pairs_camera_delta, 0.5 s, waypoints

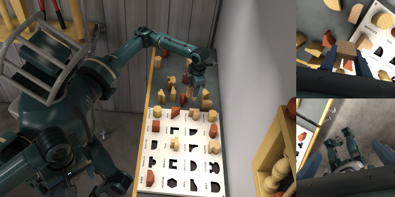R -209 240 802, -1 67 74, -77 46 -43, 110. L 210 -35 1355, -1 67 74, 19 73 -66, 37. Base. Camera 1124, 1 -67 -74

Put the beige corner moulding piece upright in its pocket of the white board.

R: position x=+0 y=+0 z=+0 | L: position x=-50 y=+58 z=-50 rotation rx=+0.2 ry=-23.6 rz=-26.5 grip=-13 | base forward=+0 left=+0 turn_left=+0.0
